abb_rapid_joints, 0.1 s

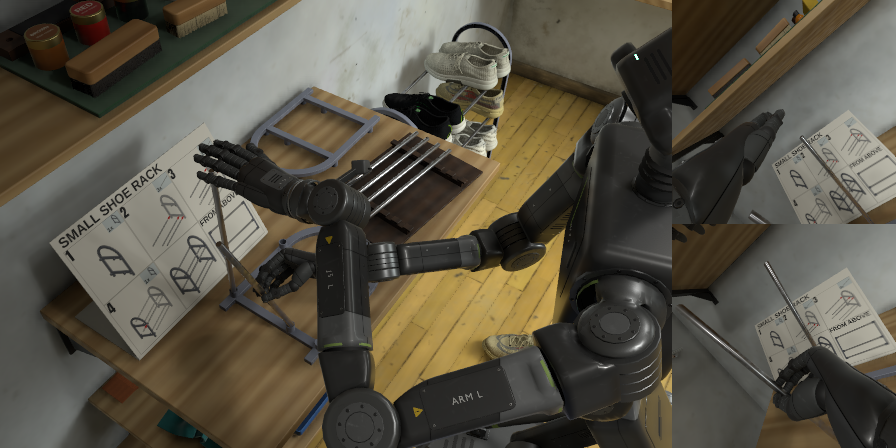R joints 20 -1 -37 87 -26 -29 111, 565 88 180, 50 81 -30, 86 -49 12, 6, tips 15 37 124, 22 59 125, 4 57 125, -13 55 121, -27 55 109. L joints 71 32 -60 107 24 -66 52, 589 56 390, 54 -16 -82, -79 24 -57, 30, tips 55 -104 75, 27 -144 96, 5 -154 102, -18 -145 98, -39 -120 89. Torso joints 380. Base. Camera 195 765 1170, 22 -65 -73, -95 -32 0
T_ROB_R: MoveAbsJ [20.4,-0.6,-37.3,87.4,-25.8,-29.2,110.8], vmax, fine, tool0;
T_ROB_R: g_MoveTo 6.4;
T_ROB_R: Set_thumb [15.2,36.6,124.5];
T_ROB_R: Set_index [21.7,58.6,125.4];
T_ROB_R: Set_middle [4.4,57.3,125.0];
T_ROB_R: Set_ring [-13.3,55.1,120.8];
T_ROB_R: Set_little [-27.1,55.1,109.1];
T_ROB_L: MoveAbsJ [71.1,31.7,-59.8,107.3,24.3,-65.9,52.5], vmax, fine, tool0;
T_ROB_L: g_MoveTo 29.8;
T_ROB_L: Set_thumb [55.4,-103.8,74.7];
T_ROB_L: Set_index [26.6,-143.7,96.4];
T_ROB_L: Set_middle [4.8,-153.6,101.9];
T_ROB_L: Set_ring [-17.7,-144.8,97.7];
T_ROB_L: Set_little [-39.3,-120.2,88.7];
Set_torso [380.0];
Set_base [0.0,0.0,0.0];

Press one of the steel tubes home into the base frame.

T_ROB_R: MoveAbsJ [19.4,-1.1,-36.1,86.8,-27.1,-26.6,112.0], vmax, fine, tool0;
T_ROB_R: g_MoveTo 0.0;
T_ROB_R: Set_thumb [14.9,50.8,119.4];
T_ROB_R: Set_index [20.8,48.6,121.8];
T_ROB_R: Set_middle [3.9,54.6,123.6];
T_ROB_R: Set_ring [-12.8,51.9,119.4];
T_ROB_L: MoveAbsJ [70.7,31.3,-60.1,107.4,23.6,-66.1,52.9], vmax, fine, tool0;
T_ROB_L: g_MoveTo 30.2;
T_ROB_L: Set_thumb [55.5,-103.7,74.7];
T_ROB_L: Set_middle [4.8,-152.7,102.6];
T_ROB_L: Set_little [-39.8,-122.5,85.5];
